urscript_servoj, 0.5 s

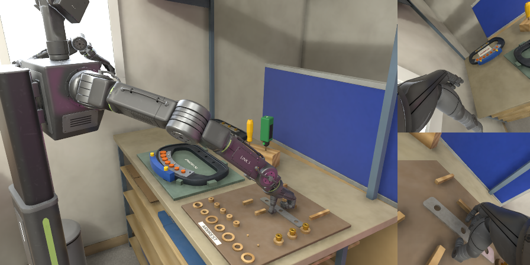R joints 68 70 -112 60 112 -12 -6, 494 -586 9, 0 -1 -100, 97 -22 0, 24, tips 13 14 90, 13 65 91, 5 36 62, -8 34 55, -18 33 50. L joints -67 78 94 128 86 -80 27, 383 400 368, 0 0 -100, -100 0 0, 81, tips 13 10 103, 18 -89 104, 3 -90 105, -11 -90 102, -24 -88 86. Torso joints 771. Base. Camera -292 -1077 609, 62 71 -33, 75 -66 -2
servoj([1.1801, 1.2263, -1.9609, 1.0527, 1.9556, -0.2090, -0.1101]) # right
rq_move(181) # right
set_thumb([0.013, 0.014, 0.090]) # right
set_index([0.013, 0.065, 0.091]) # right
set_middle([0.005, 0.036, 0.062]) # right
set_ring([-0.008, 0.034, 0.055]) # right
set_little([-0.018, 0.033, 0.050]) # right
servoj([-1.1725, 1.3699, 1.6484, 2.2323, 1.5060, -1.4040, 0.4696]) # left
rq_move(0) # left
set_thumb([0.013, 0.010, 0.103]) # left
set_index([0.018, -0.089, 0.104]) # left
set_middle([0.003, -0.090, 0.105]) # left
set_ring([-0.011, -0.090, 0.102]) # left
set_little([-0.024, -0.088, 0.086]) # left
set_torso([0.771])
set_base([0.000, 0.000, 0.0000])

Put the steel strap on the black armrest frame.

servoj([1.1608, 1.2178, -1.9447, 1.0385, 1.9736, -0.2068, -0.1302]) # right
rq_move(195) # right
set_thumb([0.014, 0.018, 0.090]) # right
set_index([0.014, 0.060, 0.092]) # right
servoj([-1.1727, 1.3709, 1.6482, 2.2319, 1.5056, -1.4040, 0.4702]) # left
